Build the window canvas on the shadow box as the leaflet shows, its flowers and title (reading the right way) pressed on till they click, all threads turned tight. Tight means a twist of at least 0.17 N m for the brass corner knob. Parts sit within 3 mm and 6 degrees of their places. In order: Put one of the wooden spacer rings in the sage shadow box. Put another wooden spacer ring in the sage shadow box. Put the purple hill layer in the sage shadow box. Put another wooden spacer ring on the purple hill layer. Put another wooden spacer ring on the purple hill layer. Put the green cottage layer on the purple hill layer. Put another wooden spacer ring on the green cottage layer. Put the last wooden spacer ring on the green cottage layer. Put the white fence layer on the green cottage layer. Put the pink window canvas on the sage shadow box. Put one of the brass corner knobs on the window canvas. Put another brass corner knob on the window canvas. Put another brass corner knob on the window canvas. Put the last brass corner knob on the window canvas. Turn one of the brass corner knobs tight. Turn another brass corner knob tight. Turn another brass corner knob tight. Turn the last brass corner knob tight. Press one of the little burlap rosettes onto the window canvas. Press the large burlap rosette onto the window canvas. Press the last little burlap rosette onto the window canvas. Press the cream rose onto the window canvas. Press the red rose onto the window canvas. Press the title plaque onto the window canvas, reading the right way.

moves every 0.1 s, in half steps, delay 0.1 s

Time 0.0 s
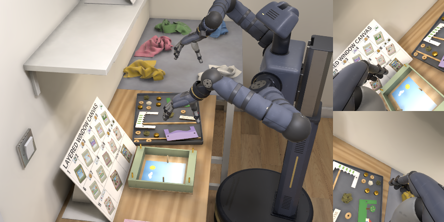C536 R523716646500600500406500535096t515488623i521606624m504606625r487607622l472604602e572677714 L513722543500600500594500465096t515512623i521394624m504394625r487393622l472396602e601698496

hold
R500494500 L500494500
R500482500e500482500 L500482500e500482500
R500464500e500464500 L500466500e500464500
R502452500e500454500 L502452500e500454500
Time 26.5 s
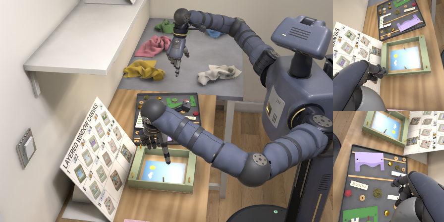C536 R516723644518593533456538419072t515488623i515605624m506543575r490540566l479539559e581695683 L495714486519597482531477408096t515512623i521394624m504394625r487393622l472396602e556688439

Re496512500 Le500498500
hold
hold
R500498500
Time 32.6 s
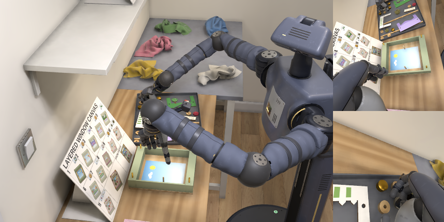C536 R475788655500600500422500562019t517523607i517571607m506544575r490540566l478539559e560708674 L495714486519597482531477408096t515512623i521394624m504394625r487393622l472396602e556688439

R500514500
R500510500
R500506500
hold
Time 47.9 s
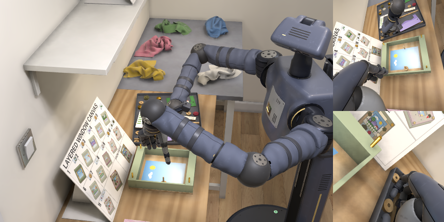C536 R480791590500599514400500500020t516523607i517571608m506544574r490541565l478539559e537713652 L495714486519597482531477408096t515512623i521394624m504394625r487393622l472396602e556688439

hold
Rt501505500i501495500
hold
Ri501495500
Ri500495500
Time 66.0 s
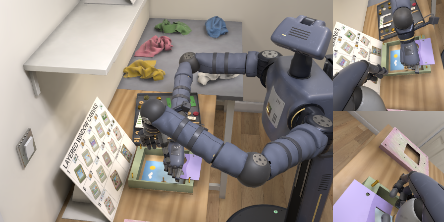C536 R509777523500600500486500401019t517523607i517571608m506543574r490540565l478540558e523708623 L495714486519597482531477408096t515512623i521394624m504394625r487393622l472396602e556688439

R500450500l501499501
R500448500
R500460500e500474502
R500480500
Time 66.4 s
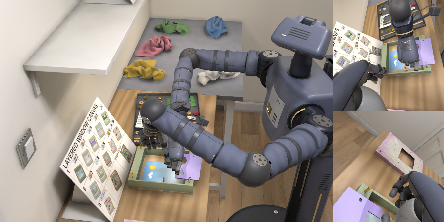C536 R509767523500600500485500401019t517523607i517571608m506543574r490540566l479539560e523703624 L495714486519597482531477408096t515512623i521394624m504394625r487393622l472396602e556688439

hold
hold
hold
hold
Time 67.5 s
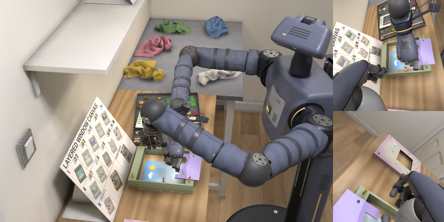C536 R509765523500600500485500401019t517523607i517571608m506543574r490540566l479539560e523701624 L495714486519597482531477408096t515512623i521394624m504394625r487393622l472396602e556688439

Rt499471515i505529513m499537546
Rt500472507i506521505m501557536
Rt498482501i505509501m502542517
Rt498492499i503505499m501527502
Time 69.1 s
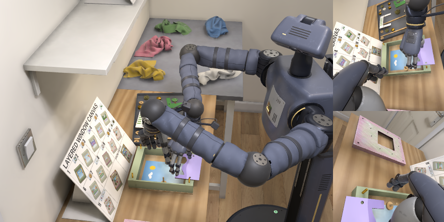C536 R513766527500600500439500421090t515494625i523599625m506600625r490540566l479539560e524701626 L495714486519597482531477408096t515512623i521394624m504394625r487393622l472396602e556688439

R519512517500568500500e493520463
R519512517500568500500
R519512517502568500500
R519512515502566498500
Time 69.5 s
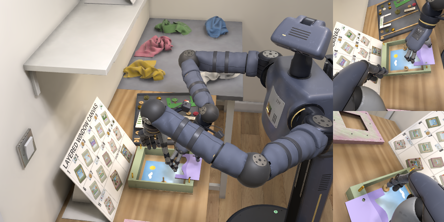C536 R517768531500600499409500460090t515494625i523600625m506600625r490540566l479539560e522705620 L495714486519597482531477408096t515512623i521394624m504394625r487393622l472396602e556689439

R519512515502564498500e496524448
R517512515502554500500e497520458
R511510511502542500500
R508506507502526498500
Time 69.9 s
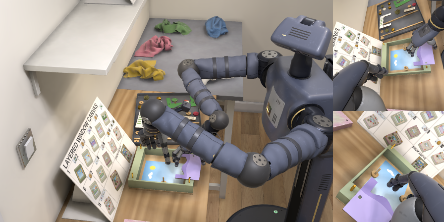C536 R521771534500600499400500504090t515494625i523600625m506600625r490540566l479539560e521711610 L495714486519597482531477408096t515512623i521394624m504394625r487393622l472396602e556689439

hold
R502502500500502500500
hold
hold
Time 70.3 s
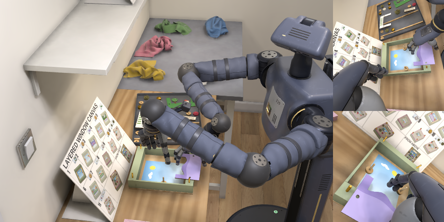C536 R521771535500600500401500515090t515494625i523600625m506600625r490540566l479539560e521713607 L495714486519597482531477408096t515512623i521394624m504394625r487393622l472396602e556689439

R500506500
R502516498500502500500
R502524498
R500524500
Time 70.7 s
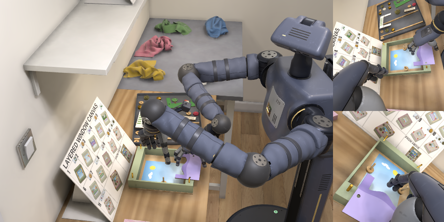C536 R522773535500600500401500516090t515494625i523600625m506600625r490540566l479539560e522714607 L495714486519597482531477408096t515512623i521394624m504394625r487393622l472396602e556689439

R500518500
R500512500
R500506500
hold
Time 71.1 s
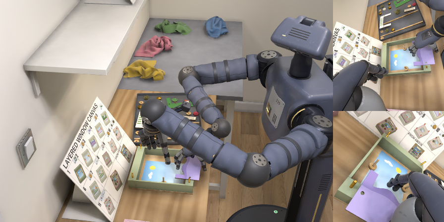C536 R522777534500600500401500516090t515494625i523600625m506600625r490540566l479539560e522716606 L495714486519597482531477408096t515512623i521394624m504394625r487393622l472396602e556689439

hold
hold
Rt500503500i500495500m500495500
hold
Rt500503499i500495500m500495500
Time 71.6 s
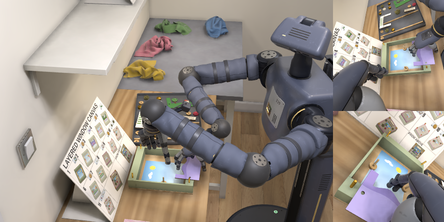C536 R522778534500600500401500516086t515496625i523596625m506597625r490540566l479539560e522717606 L495714486519597482531477408096t515512623i521394624m504394625r487393622l472396602e556689439

Rt500503499i500495500m500495500
Rt500503500i500495500m500495500
Rt499506500i500495500m500495500
Rt499506500i500495500m500495500
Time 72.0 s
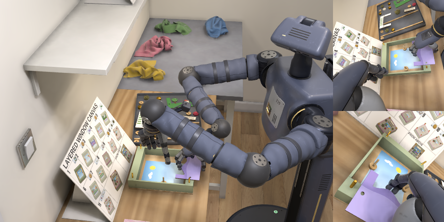C536 R522777534500600500401500516075t515500624i523590625m506591625r490540566l479539560e522717606 L495714486519597482531477408096t515512623i521394624m504394625r487393622l472396602e556689439

Rt500502500i500495500m500495500
Rt500499500i500499500m500495500
Rt501506501i500498501m500499500
Rt501512501i500497501m500499500r500500498l500500498
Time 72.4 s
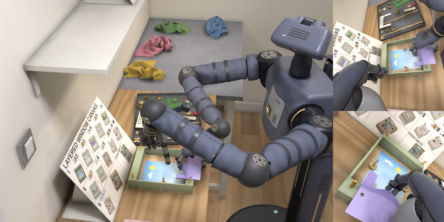C536 R522777534500600500401500516072t515500624i524588625m506586625r490540566l479539560e522717606 L495714486519597482531477408096t515512623i521394624m504394625r487393622l472396602e556689439

Rt501516500i500495500m500497499r500500497
Ri500494500m500495499l501500497
Rt500512500i499493500r500500497
Ri499492500r500500497l501501497
Rr500500497
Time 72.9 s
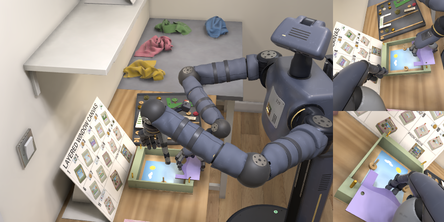C536 R522777534500600500401500516070t515504624i524590626m506588625r490540563l479539557e522717606 L495714486519597482531477408096t515512623i521394624m504394625r487393622l472396602e556689439

hold
R500496500t500518500i499490500m500491499r500500497l500500498
R500486500t501522499i499488500m500490499l500500498
R500476500t501523499i499487500m500489499r500501498l500500498
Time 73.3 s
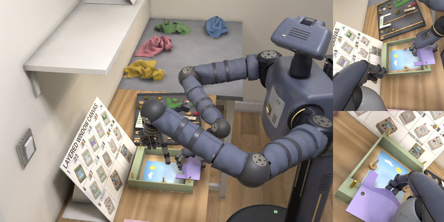C536 R522777534500600500401500516070t515504624i524589625m506588625r490540560l479540554e522717606 L495714486519597482531477408096t515512623i521394624m504394625r487393622l472396602e556689439

R502468500l500501498e496476502
R494464502t501522499i499488500m500490499r499501499
R476460502
R454468505t501521499i499489500m500491499r499501499l500501499
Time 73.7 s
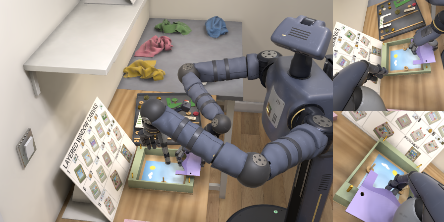C536 R521771535500600499401500516069t515504625i524588626m506587625r490541557l479541552e521712607 L495714486519597482531477408096t515512623i521394624m504394625r487393622l472396602e556688439

R429480507500496500500
R415490510
R411492509500496500500t501520499r500502499e502484526
R425502506e501488516
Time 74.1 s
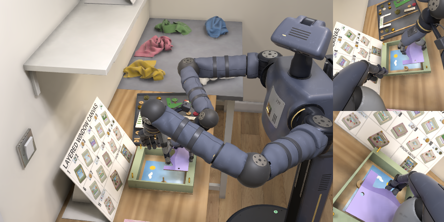C536 R508766536500600500401500514069t515504625i524588626m506587625r490542557l478542551e521709612 L495714486519597482531477408096t515512623i521394624m504394625r487393622l472396602e556689439

R448520504
R474538504500498502500i499490500
R490546501t501519499m501492499
R498538500
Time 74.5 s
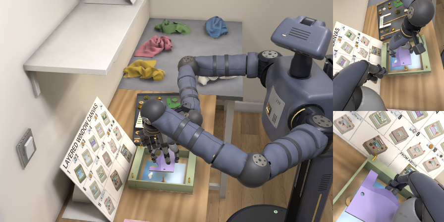C536 R496770537500600500401500513069t515504624i524588626m506587625r490543556l478542551e522709614 L495714486519597482531477408096t515512623i521394624m504394625r487393622l472396602e556689439

R502520500
hold
Rt501517500i499491500m500493499
Rt501516500
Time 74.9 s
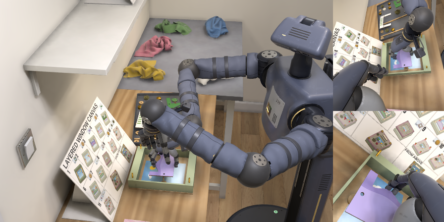C536 R495775537500600500401500512069t515504624i524588626m507587625r490543556l478542551e522712614 L495714486519597482531477408096t515512623i521394624m504394625r487393622l472396602e556688439

R500502500500502500500i499492500
R498508498504506498500
R498512496504506498500t502517500i499491500
R498514498
R500514500
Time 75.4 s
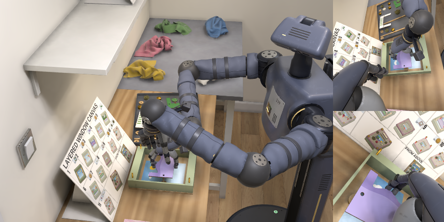C536 R495777537500600502401500515069t515504624i524588626m507587625r490543556l478542551e522713612 L495714486519597482531477408096t515512623i521394624m504394625r487393622l472396602e556688439

R500514500
R500510500
hold
hold
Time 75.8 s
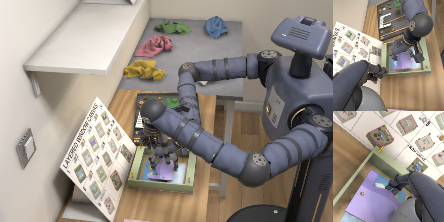C536 R495779537500600502401500516069t516503624i524588626m507587625r490543556l478542551e522715612 L495714486519597482531477408096t515512623i521394624m504394625r487393622l472396602e556688439

hold
hold
R500512502
R500524500e500506494
R502530500
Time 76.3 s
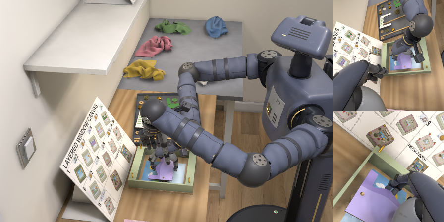C536 R495780537500600502401500516069t516503624i524588626m507587625r490543556l478542551e522715612 L495714486519597482531477408096t515512623i521394624m504394625r487393622l472396602e556688439

R500526500
R500516502
hold
hold
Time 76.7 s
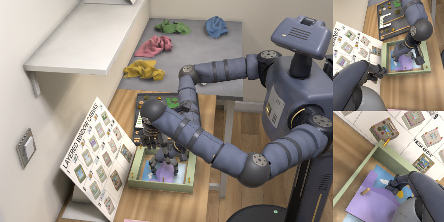C536 R495786537500600502401500516069t516503624i524588626m507587625r490543556l478542551e522717611 L495714486519597482531477408096t515512623i521394624m504394625r487393622l472396602e556689439

hold
Rt500509500i499496500m500496500
Rt500499500i500499500m500499500
Rt500498500i500501500m500502500
Rt500498500i500503500m500503500
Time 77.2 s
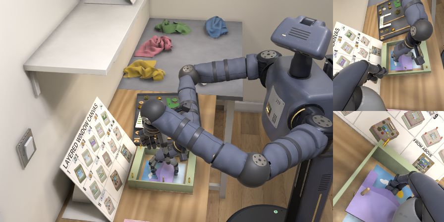C536 R495786537500600502401500516072t515502624i524589625m506588625r490543556l478542551e522717611 L495714486519597482531477408096t515512623i521394624m504394625r487393622l472396602e556689439

Rt500497500i500504500m500504500
Rt500495500i500506500m500507500r500499502l500499501
Rt500497500m500506500r500496504l500498505
Rr500499505l500499504
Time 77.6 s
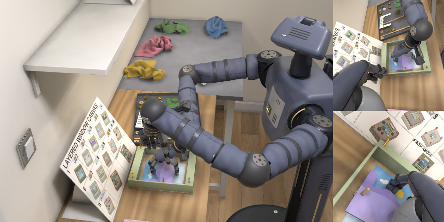C536 R495786537500600502401500516082t515497624i524595626m507594625r490542557l478541551e522717611 L495714486519597482531477408096t515512623i521394624m504394625r487393622l472396602e556689439

Rr500499503l501498504
Rr500500502l501499504
R502498500r500500502l501499504
R500494500r500500502l500501503
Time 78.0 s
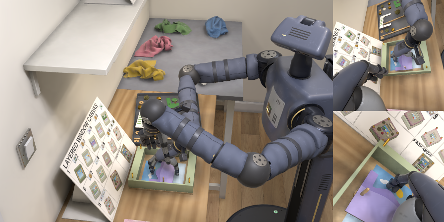C536 R495786537500600502401500516084t515497624i524596626m507596625r490541561l479539557e522717611 L495714486519597482531477408096t515512623i521394624m504394625r487393622l472396602e556689439

R500486500r500500502l500500502
R500478500r500500502
R500464500r500500502
R500444500r500500502
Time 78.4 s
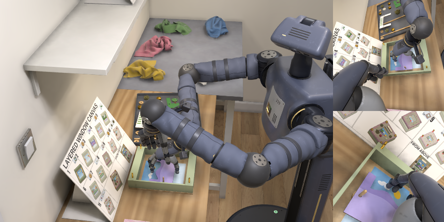C536 R495782537500600502401500516084t515497624i524596626m507596625r490541564l478539560e522716611 L495714486519597482531477408096t515512623i521394624m504394625r487393622l472396602e556689439

R502432500e496462506
R500428500e496456504
R500444500
R500472500
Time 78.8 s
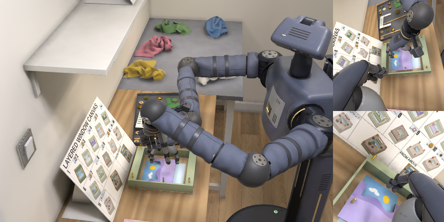C536 R495768537500600501401500516084t515497624i524596626m507596625r490541566l478539560e521709613 L495714486519597482531477408096t515512623i521394624m504394625r487393622l472396602e556688439

hold
hold
hold
Rt500499500i499502500m499494499
Rt500496500i496505500m498473492
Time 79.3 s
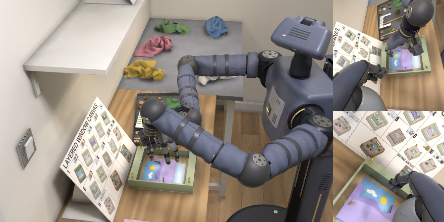C536 R495766537500600502401500516084t515497624i524596626m507596625r490541566l478539560e521707613 L495714486519597482531477408096t515512623i521394624m504394625r487393622l472396602e556689439

Rt500493499i493507499m499453471
Rt500493499i493507498m501458455
Rt500495499
Ri498502499m501494482
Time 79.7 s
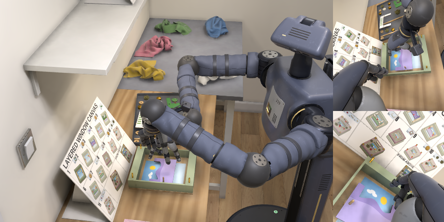C536 R495766537500600502401500516071t515489623i517604624m506546588r490541566l478539560e521707613 L495714486519597482531477408096t515512623i521394624m504394625r487393622l472396602e556689439

Rm500498493
Rm500500495
Rm500500496
hold
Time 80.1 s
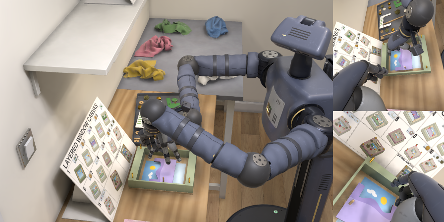C536 R495766537500600502401500516072t515488623i516605624m506544575r490541566l478539560e521707613 L495714486519597482531477408096t515512623i521394624m504394625r487393622l472396602e556689439

hold
R497494514500504500500t500511502i500485502
R494490532500508500500t500511501i500482497
R485498563500516498500t500513500i500485495
R477510593498522496500t500510496i500487484
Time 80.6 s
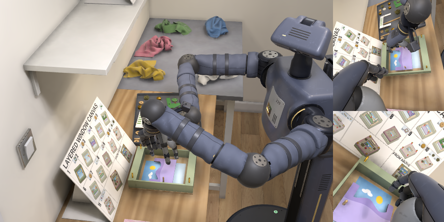C536 R494765541500600502402500520053t515498625i516589623m506544574r490541566l478539560e522707615 L495714486519597482531477408096t515512623i521394624m504394625r487393622l472396602e556689439

R474518612498526496500t500511491i501489486e520504584
R471520620498528498500t500512483i501490490e526500586
R471520622498530498500t501510486e532504587
R473522622498530496500t501511491i500496499e536506583
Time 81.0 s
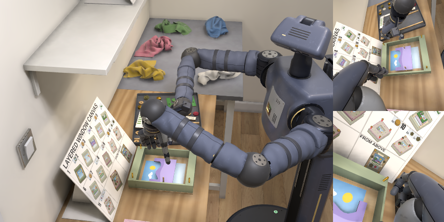C536 R488769565503600500408503538031t516513612i516575608m506544574r490541566l478539560e526707632 L494714486519597482531477408096t515512623i521394624m504394625r487393622l472396602e556688439

R471520622498530496500t499501500i500497499e538504577
R471520624498530496500t500509498i502488497m500500498r500500498l501501498e541504571
R471520624498528496500t500503499i500499500m500500501r500500501l501500500e543502567
R471520622498528498500t501508497i501494499m500500499r500500499l500500499e542498559
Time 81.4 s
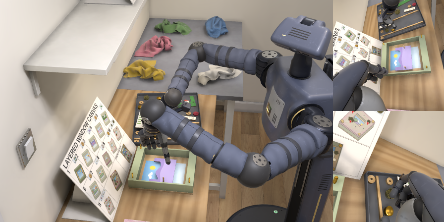C536 R483773591506600497419506558018t516522607i518567606m506544573r490541565l479539559e534709649 L495714486519597482531477408096t515512623i521394624m504394625r487393622l472396602e556689439

R471520622498530498500t501500500i499505502m500500501r500500501l500500501
R471518620498530498500
R473518620498528498500
R473520622498528498500e532498532
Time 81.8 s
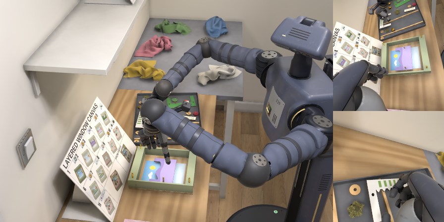C536 R477778617507600494433509574018t517524606i517570608m506543574r490541566l479539559e543709660 L495714486519597482531477408096t515512623i521394624m504394625r487393622l472396602e556689439

R473520624496530498500
R471518622496530500500
R471520618498528500500
R474518612498526500500
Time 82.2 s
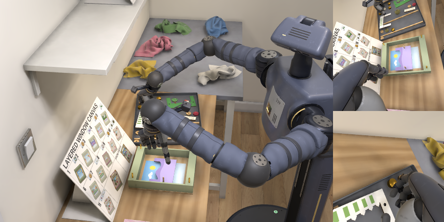C536 R471782644506599489450512586019t517523606i517571608m506543574r490541566l479539560e549710665 L495714486519597482531477408096t515512623i521394624m504394625r487393622l472396602e556688439

R479514589498522500500
R487510563498516500500e498500498
R494504532500508500500
hold
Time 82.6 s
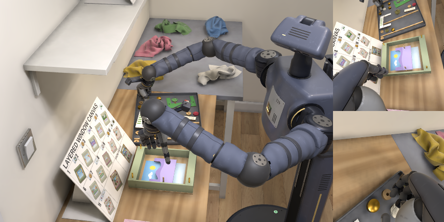C536 R467785661506599487463515592019t517523606i517571608m506543574r490541566l479539560e549711666 L495714486519597482531477408096t515512623i521394624m504394625r487393622l472396602e556688439

hold
hold
R498512498
R498524498
